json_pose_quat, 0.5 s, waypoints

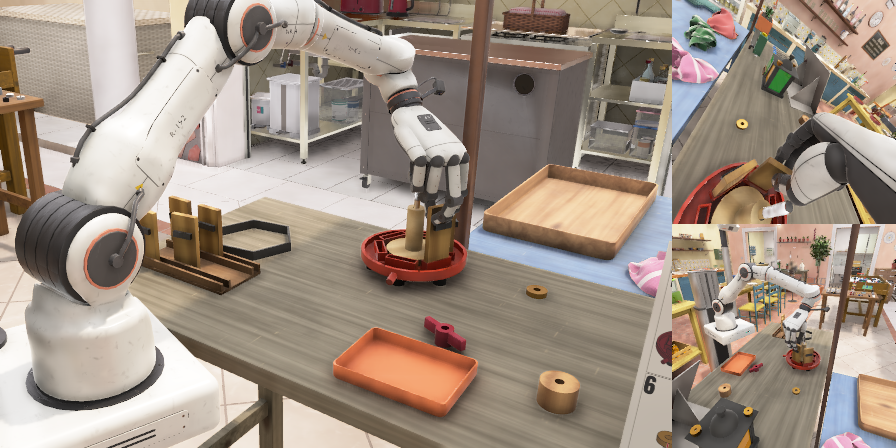R 711 45 142, 0 -3 -100, -7 -100 3, 7, tips 21 51 176, 34 80 178, 9 80 177, -14 61 80, -31 59 72. Base. Camera -152 -791 589, 56 74 -37, 80 -59 2
{"arm": {"position": [0.711, 0.045, 0.142], "rotation": [0.015, 0.999, -0.033, 0.000], "gripper": 0.007, "thumb": [0.021, 0.051, 0.176], "index": [0.034, 0.080, 0.178], "middle": [0.009, 0.080, 0.177], "ring": [-0.014, 0.061, 0.080], "little": [-0.031, 0.059, 0.072]}, "base": [0.000, 0.000, 0.000]}

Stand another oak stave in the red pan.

{"arm": {"position": [0.711, 0.043, 0.129], "rotation": [0.007, 0.999, -0.033, 0.002], "gripper": 0.000, "thumb": [0.023, 0.064, 0.172], "index": [0.032, 0.073, 0.175], "middle": [0.009, 0.073, 0.175]}}
